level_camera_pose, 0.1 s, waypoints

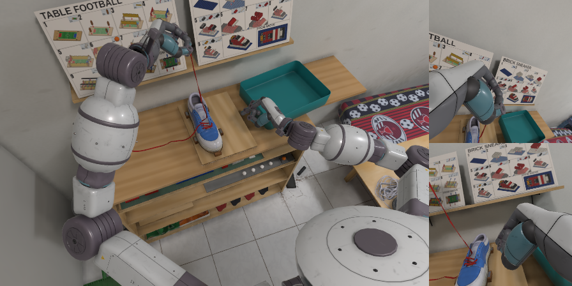R 126 856 700, -78 57 25, 0 -41 91, 0, tips 30 55 100, 26 59 153, 8 55 93. L -72 498 666, 75 54 38, 38 12 -92, 0, tips 24 -49 134, 28 -65 136, 9 -56 78. Base. Camera 1826, 0 84 54, 100 0 0
R531714425422557525500459591000t500500500i500500500m500500500 L482625417575554538538512408000t500500500i500500500m500500500 B500500500

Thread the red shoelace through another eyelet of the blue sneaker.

Ri500500501 L450632416574557535541504409000t501490495i502510494
